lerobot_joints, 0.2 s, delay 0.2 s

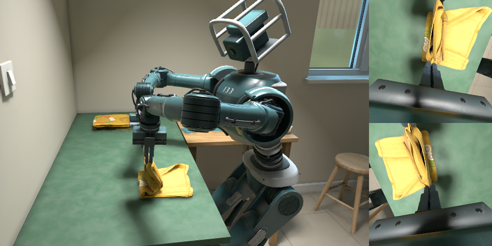R joints 93 28 -90 107 94 -83 -13, 414 -37 142, 1 14 -99, 100 3 2, 2. L joints 109 39 -109 116 102 -70 -19, 401 102 143, 3 -15 -99, -100 3 -3, 3. Torso joints 315. Base. Camera 436 1079 616, -15 -93 -33, -99 15 3
{"right_j1.pos": 92.6, "right_j2.pos": 27.9, "right_j3.pos": -89.6, "right_j4.pos": 106.6, "right_j5.pos": 93.6, "right_j6.pos": -82.9, "right_j7.pos": -13.3, "right_grip.pos": 2, "left_j1.pos": 109.1, "left_j2.pos": 38.7, "left_j3.pos": -108.5, "left_j4.pos": 115.5, "left_j5.pos": 101.8, "left_j6.pos": -69.7, "left_j7.pos": -18.7, "left_grip.pos": 3, "t1.pos": 314.8, "forward.pos": 0.0, "left.pos": 0.0, "turn_left.pos": 0.0}

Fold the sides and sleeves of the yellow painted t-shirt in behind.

{"right_j1.pos": 92.6, "right_j2.pos": 27.4, "right_j3.pos": -89.6, "right_j4.pos": 104.6, "right_j5.pos": 93.0, "right_j6.pos": -83.0, "right_j7.pos": -14.8, "right_grip.pos": 2, "left_j1.pos": 108.8, "left_j2.pos": 38.3, "left_j3.pos": -108.4, "left_j4.pos": 113.6, "left_j5.pos": 101.6, "left_j6.pos": -69.8, "left_j7.pos": -19.7, "left_grip.pos": 3, "t1.pos": 314.8, "forward.pos": -0.2, "left.pos": 0.1, "turn_left.pos": 0.0}
